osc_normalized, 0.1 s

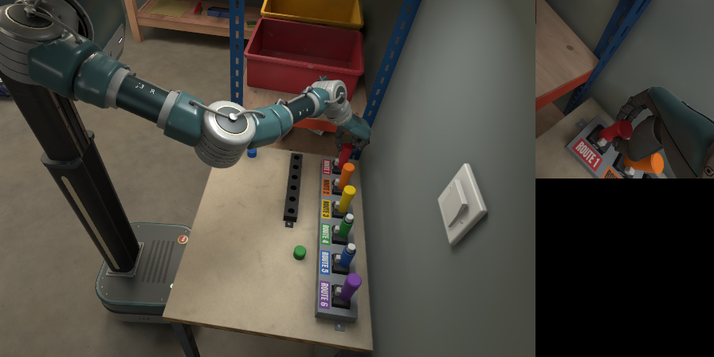R 708 39 132, 1 0 -100, 99 16 1, 26, tips 15 23 124, 24 63 125, 6 65 125, -10 43 56, -22 42 51. Base. Camera 442 -678 786, 4 66 -75, 100 2 7

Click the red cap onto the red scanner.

[0.000, 0.000, 0.000, 0.000, 0.000, 0.000, 0.42, -0.001, -0.011, 0.002, 0.002, 0.008, 0.001, 0.000, 0.013, 0.002, 0.000, 0.000, 0.000, 0.000, 0.000, 0.000, 0.000, 0.000, 0.000]
